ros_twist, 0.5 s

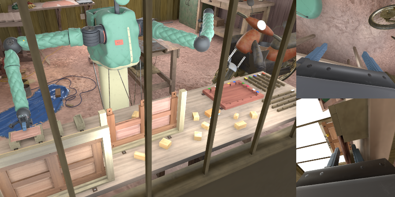R 506 -856 48, 100 -8 0, 0 0 -100, 37. L 247 766 285, 0 0 -100, 0 100 0, 110. Base. Camera 1906 -811 1038, -73 43 -54, 51 86 0

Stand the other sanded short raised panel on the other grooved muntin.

right_twist: {linear: {x: 0.008, y: -0.001, z: 0.002}, angular: {x: 0.00, y: 0.00, z: 0.00}}
right_gripper: {position: 0.000}
left_twist: {linear: {x: -0.001, y: 0.000, z: 0.000}, angular: {x: 0.00, y: 0.00, z: 0.00}}
left_gripper: {position: 0.110}
cmd_vel: {linear: {x: 0.000, y: 0.000}, angular: {z: 0.000}}
